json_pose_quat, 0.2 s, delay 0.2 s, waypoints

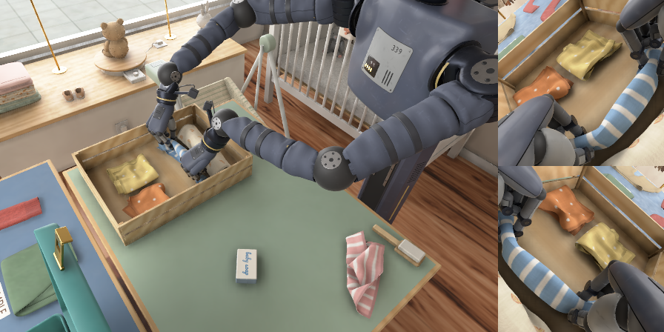R 614 -287 833, -19 4 -98, 84 53 -14, 0, tips 16 38 126, 20 53 126, 7 45 63, -10 43 56, -22 42 51. L 575 -136 831, -14 -13 -98, -99 4 14, 0, tips 15 -35 125, 19 -52 126, 6 -45 63, -10 -43 56, -22 -42 51. Base. Camera 746 558 1604, -30 -62 -72, -91 41 3
{"right": {"position": [0.614, -0.287, 0.833], "rotation": [0.094, -0.486, -0.869, 0.027], "gripper": 0.000, "thumb": [0.016, 0.038, 0.126], "index": [0.020, 0.053, 0.126], "middle": [0.007, 0.045, 0.063], "ring": [-0.010, 0.043, 0.056], "little": [-0.022, 0.042, 0.051]}, "left": {"position": [0.575, -0.136, 0.831], "rotation": [0.097, 0.694, -0.713, -0.004], "gripper": 0.000, "thumb": [0.015, -0.035, 0.125], "index": [0.019, -0.052, 0.126], "middle": [0.006, -0.045, 0.063], "ring": [-0.010, -0.043, 0.056], "little": [-0.022, -0.042, 0.051]}, "base": [0.000, 0.000, 0.000]}

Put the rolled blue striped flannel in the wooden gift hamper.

{"right": {"position": [0.610, -0.289, 0.829], "rotation": [0.147, -0.485, -0.859, 0.080], "thumb": [0.016, 0.058, 0.119], "index": [0.019, 0.035, 0.118], "ring": [-0.010, 0.044, 0.056]}, "left": {"position": [0.570, -0.137, 0.830], "rotation": [0.162, 0.688, -0.706, -0.042], "thumb": [0.016, -0.053, 0.119], "index": [0.019, -0.035, 0.119], "ring": [-0.010, -0.043, 0.055], "little": [-0.021, -0.042, 0.051]}, "base": [0.000, 0.000, -0.001]}
